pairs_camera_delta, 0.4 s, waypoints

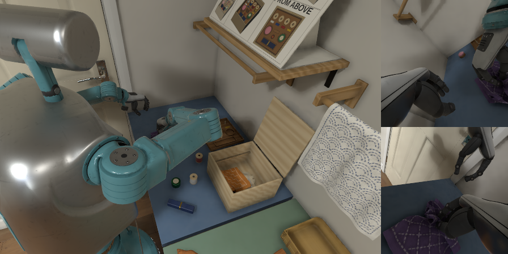R -130 43 1137, -1 75 67, -59 -54 60, 0, tips 21 42 122, 28 57 125, 5 57 125. L -242 -81 1140, 11 65 75, -66 62 -43, 28, tips 15 -25 124, 21 -68 125, 4 -68 125. Base. Camera 807, 2 -75 -67

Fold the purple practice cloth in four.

R: rotation rx=-0.1 ry=+0.0 rz=-0.1 thumb thumb_x=-2 thumb_y=+26 thumb_z=-13 index index_x=-8 index_y=-18 index_z=-8 middle middle_x=-1 middle_y=-9 middle_z=-5 | L: position x=+0 y=+0 z=+0 rotation rx=+0.0 ry=+0.1 rz=+0.3 grip=-1 thumb thumb_x=+0 thumb_y=+0 thumb_z=+0 index index_x=+0 index_y=+0 index_z=+0 middle middle_x=+0 middle_y=+0 middle_z=+0 | base forward=+0 left=+0 turn_left=+0.0
